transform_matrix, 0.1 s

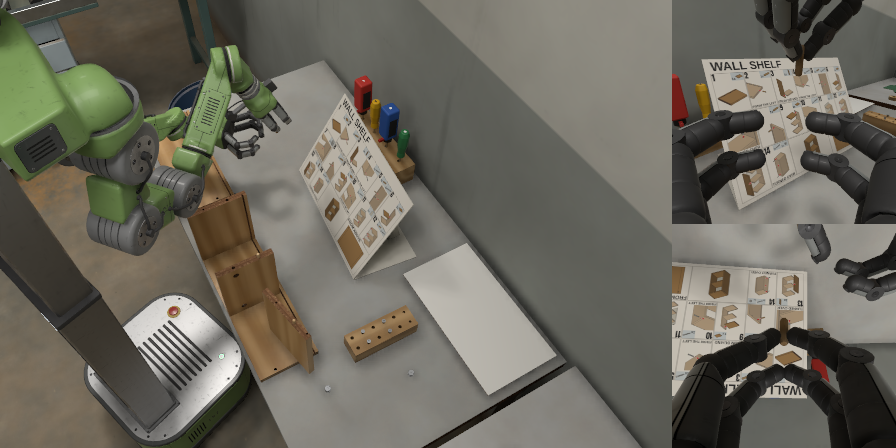R 543 -104 299, 41 -16 -90, 35 94 -1, 4, tips 18 -9 147, 18 10 147, -18 6 146, -18 -7 146. L 519 -49 219, 50 -86 0, -86 -50 0, 31, tips 18 23 131, 18 -23 130, -18 -23 131, -18 22 130. Base. Camera -176 -936 1389, 43 38 -82, 66 -75 0
right matrix: -0.841 0.348 0.414 0.543 0.309 0.938 -0.159 -0.104 -0.443 -0.006 -0.896 0.299; gripper: 0.004; thumb: 0.018 -0.009 0.147; index: 0.018 0.010 0.147; middle: -0.018 0.006 0.146; ring: -0.018 -0.007 0.146
left matrix: -0.001 -0.864 0.503 0.519 -0.001 -0.503 -0.864 -0.049 1.000 -0.002 0.000 0.219; gripper: 0.031; thumb: 0.018 0.023 0.131; index: 0.018 -0.023 0.130; middle: -0.018 -0.023 0.131; ring: -0.018 0.022 0.130
base: 0.000 0.000 0.000

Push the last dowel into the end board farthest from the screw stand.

right matrix: -0.816 0.360 0.452 0.515 0.311 0.933 -0.180 -0.108 -0.486 -0.006 -0.874 0.296; gripper: 0.000; thumb: 0.018 -0.005 0.145; index: 0.018 0.003 0.144; middle: -0.018 0.003 0.144; ring: -0.018 -0.004 0.145
left matrix: -0.003 -0.864 0.504 0.518 -0.002 -0.504 -0.864 -0.049 1.000 -0.004 0.000 0.220
